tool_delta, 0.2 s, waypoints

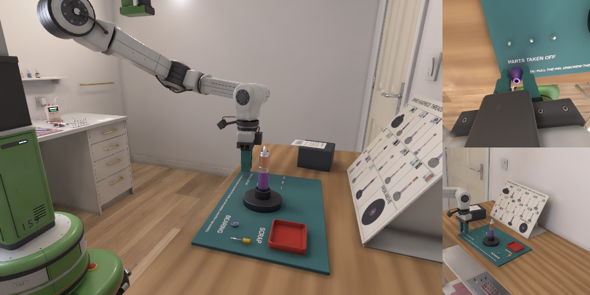R 80 302 770, 0 100 0, -26 0 -97, 25. Base. Camera 340, 0 29 96, 100 0 0

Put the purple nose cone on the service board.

R501500508500500507476 B500500500
